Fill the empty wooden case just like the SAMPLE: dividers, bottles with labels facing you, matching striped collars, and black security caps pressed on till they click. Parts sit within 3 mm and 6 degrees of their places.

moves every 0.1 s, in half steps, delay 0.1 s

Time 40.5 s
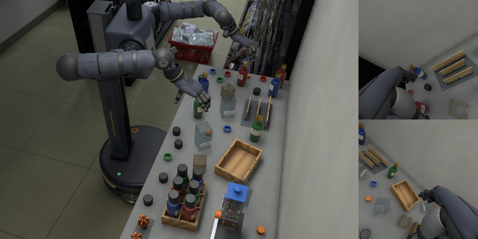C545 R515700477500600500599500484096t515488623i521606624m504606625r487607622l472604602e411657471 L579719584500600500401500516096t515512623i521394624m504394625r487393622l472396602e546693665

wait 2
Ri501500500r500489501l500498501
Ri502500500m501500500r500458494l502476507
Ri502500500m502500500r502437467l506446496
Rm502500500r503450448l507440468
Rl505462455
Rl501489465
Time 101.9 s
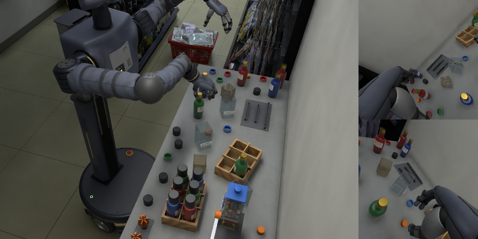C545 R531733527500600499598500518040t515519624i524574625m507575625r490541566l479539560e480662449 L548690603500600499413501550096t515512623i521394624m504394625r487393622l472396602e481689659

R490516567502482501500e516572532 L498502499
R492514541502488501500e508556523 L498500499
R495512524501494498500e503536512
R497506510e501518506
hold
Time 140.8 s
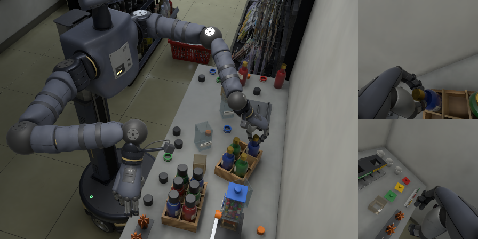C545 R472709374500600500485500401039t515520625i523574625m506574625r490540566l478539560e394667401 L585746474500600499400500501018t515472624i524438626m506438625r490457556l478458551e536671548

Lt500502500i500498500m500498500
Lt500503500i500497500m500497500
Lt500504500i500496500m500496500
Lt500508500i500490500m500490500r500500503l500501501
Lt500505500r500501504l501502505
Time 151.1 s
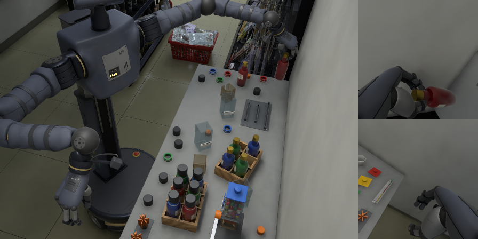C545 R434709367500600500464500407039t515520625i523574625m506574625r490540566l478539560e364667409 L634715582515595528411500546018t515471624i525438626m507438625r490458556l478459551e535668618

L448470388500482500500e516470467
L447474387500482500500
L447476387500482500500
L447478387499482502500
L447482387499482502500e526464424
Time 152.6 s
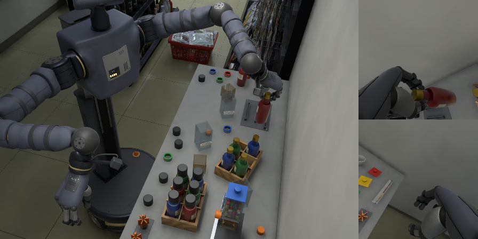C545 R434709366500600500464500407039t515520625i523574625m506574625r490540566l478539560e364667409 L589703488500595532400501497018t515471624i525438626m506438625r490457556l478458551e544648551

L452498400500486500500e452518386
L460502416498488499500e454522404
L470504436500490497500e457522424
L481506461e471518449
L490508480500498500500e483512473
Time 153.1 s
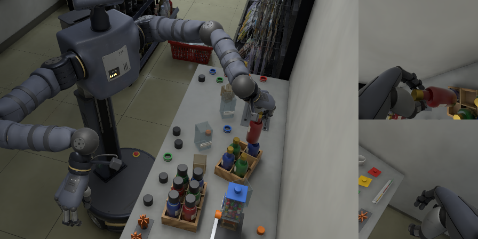C545 R434709366500600500464500407039t515520625i523574625m506574625r490540566l478539560e364667409 L577704463496595531401501484018t515471624i525438626m506438625r490457556l478458551e532653522

L496504492
Lt504477492i496514495
hold
hold
L500512503498498499500
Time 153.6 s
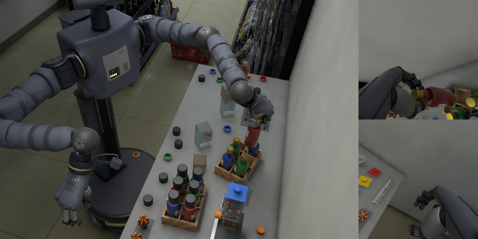C545 R434709366500600500464500407039t515520625i523574625m506574625r490540566l478539560e364667409 L576705460496595531401501483018t516471624i523437626m506439625r490457556l478458551e530655518

L500532503
L500562503500498497500
L500586503t501477492m500508496
L500598503e507548498
L500594503498500499500e504542495
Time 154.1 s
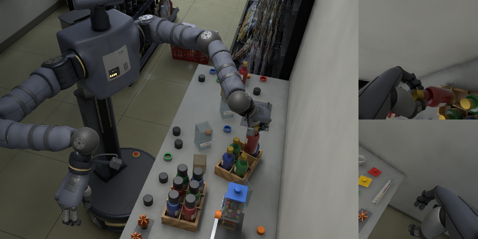C545 R434709366500600500464500407039t515520625i523574625m506574625r490540566l478539560e364667409 L576719461497595531402502482018t516471624i523437626m506439625r490457556l478458551e532662519

L497582500
L497570500
L498564503i499512496m499509496
L504566505
L507564510
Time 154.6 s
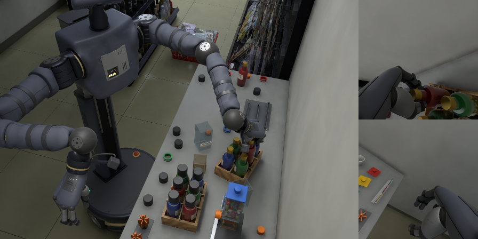C545 R432709367501600500463500407039t515520625i523574625m506574625r490540566l478539560e364667409 L575736459499596529402504482017t513473624i523440624m506443623r490457556l478458551e531671517

R514500501 L513560517
L513556522
R516498502
L510546520
hold
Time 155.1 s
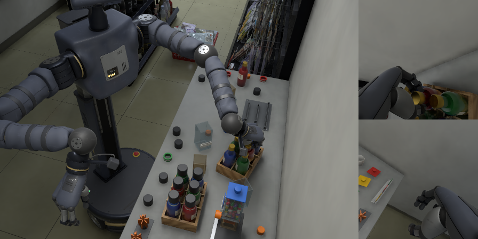C545 R433709366501600500463500407039t515520625i523574625m506574625r490540566l478539560e364667409 L575740459500596529402506482016t511477625i523445621m505447621r490457556l478458551e531674516

hold
R507500500 L506522512498500503500
L506504512493500502500
L511496518488500503500
R506496502 L514494528481500506500e539470556
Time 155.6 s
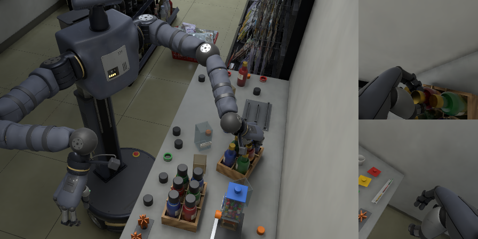C545 R433709366500600500464500407039t515520625i523574625m506574625r490540566l478539560e364668409 L575739459501596527402506482016t511475625i523443623m505446622r490457556l478458551e533672518

L514496532480500507500
R499498502 L513498529481500506500
L512504524484500505500t506476493m500504498
L510506520486500505500t506477493i498512496
hold
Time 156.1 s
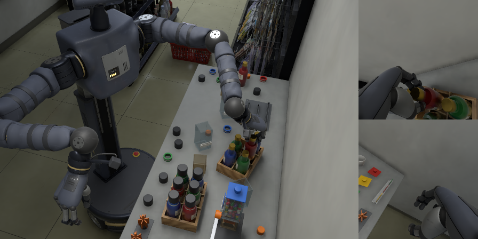C545 R433709367500600500464500407039t515520625i523574625m506574625r490540566l478539560e364667409 L578736464499600509402500482015t512472624i524440624m505445622r490457556l478458551e541666533

R503502500 Li497513495
R506502499 L504510505
hold
hold
L501502506
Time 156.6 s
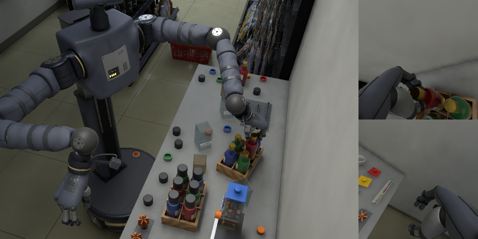C545 R434709366500600500464500407039t515520625i523574625m506574625r490540566l478539560e364667409 L579736465498600506402499483015t512472624i523440624m505446622r490457556l478458551e543665535

L501492506
L503486502t504478493i498515495
L500482500
L498484499
hold
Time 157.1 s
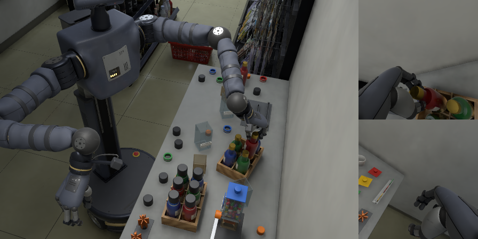C545 R434709366500600500464500407039t515520625i523574625m506574625r490540566l478539560e364667409 L579734466497600507402498482015t513471624i523438625m505445622r490457556l478458551e543664536

L500494500t503480494i497517494
hold
hold
L499498502
L496498502497498498500
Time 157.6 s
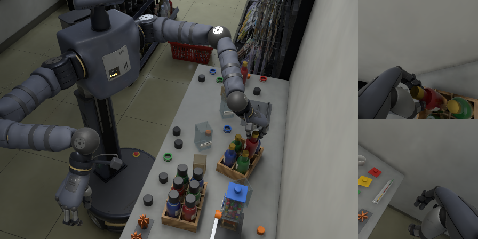C545 R434709366500600500464500407039t515520625i523574625m506574625r490540566l478539560e364667409 L579733466497600506402498482015t513472624i523438625m505445622r490457556l478458551e543664536

L495498504492496494500
L494498505491496491500
L496498505493496492500t502480494i498517493m501503499
L498502503495496494500
L497508500
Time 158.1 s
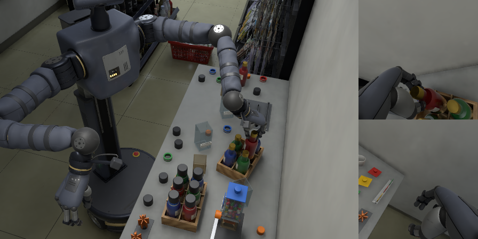C545 R434709366500600500464500407039t515520625i523574625m506574625r490540566l478539560e364667409 L579733466502600501402502480015t512472624i523439625m505445622r490457556l478458551e544664539

L497514500500500500500
L500518500
L502514501
L499506502
hold
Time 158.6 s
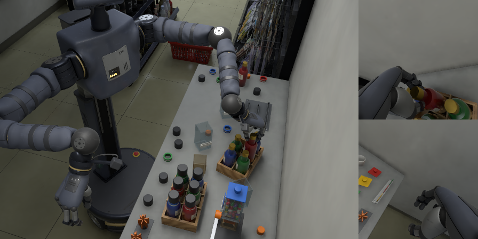C545 R434709366500600500464500407039t515520625i523574625m506574625r490540566l478539560e364667409 L579737466504600500402503479014t511471624i524439625m506445623r490457556l478458551e544666538

Lt505481494i497517492
hold
L500506500500496500500e496496492
L502520501500492500500
L500532503501490498500
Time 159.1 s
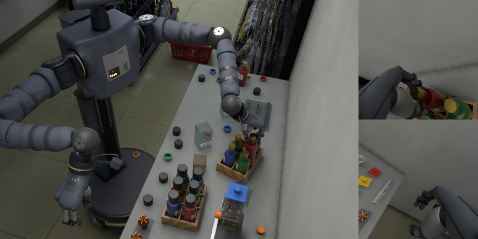C545 R434709366500600500464500407039t515520625i523574625m506574625r490540566l478539560e364667409 L578739467503600500403503478014t511472624i525440624m506445623r490457556l478458551e544666538

L500542503503492500500
L500536500500494500500t506481495
L500524500
L499510502
L499502502
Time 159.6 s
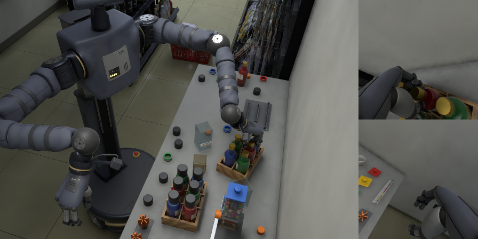C545 R434709366500600500464500407039t515520625i523574625m506574625r490540566l478539560e364667409 L579748467503600501404504471014t511472624i525440624m506446623r490457556l478458551e543672534

hold
hold
Lt507480495
L497498500
L497502500
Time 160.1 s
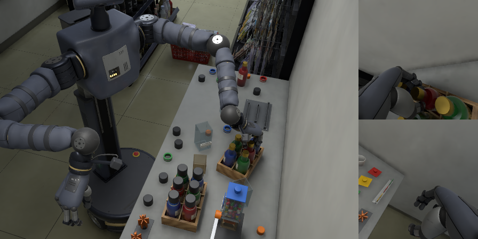C545 R434709366500600500464500407039t515520625i523574625m506574625r490540566l478539560e364667409 L579749467504600501404504471014t512472624i525440624m506446622r490457556l478458551e543672534

L497506500
hold
L499508502t504485496i497513495m500502499
R500500500 Lt501495499i499504499m500501500
Lt500501500i500499500m500499500
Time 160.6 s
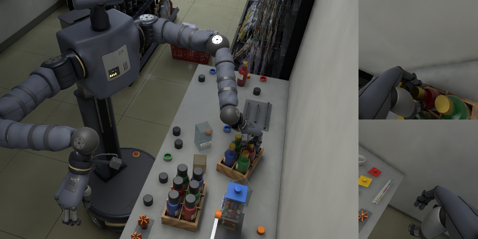C545 R434709367500600500464500407039t515520625i523574625m506574625r490540566l478539560e364667409 L578749467504600501404504471014t512472625i525440625m506446622r490457556l478458551e543673534

Lt500502500i500498500m500498500
Lt500504500i500497500m500496500
L498502499t500505500i500497500m500495500
Lt502509500i500489500m500486502r500502504l500501501
Lt503505500i499488500m500484503r500501503l501502505
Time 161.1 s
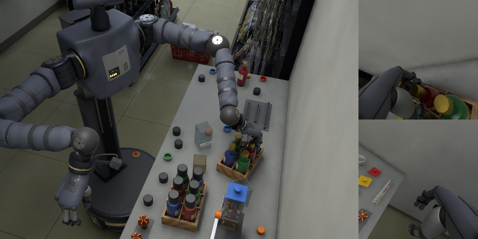C545 R434709366500600500464500407039t515520625i523574625m506574625r490540566l478539560e364667409 L578750467504600501404504471024t512477625i525434625m506441622r490457556l478458551e543673534

Li498489500m500489502r500502507l500501504
Lt501499500i499498500r500500504l500501503
Lt501499500i500503500r500500502l500500502
Lr500500502
Ll501500502
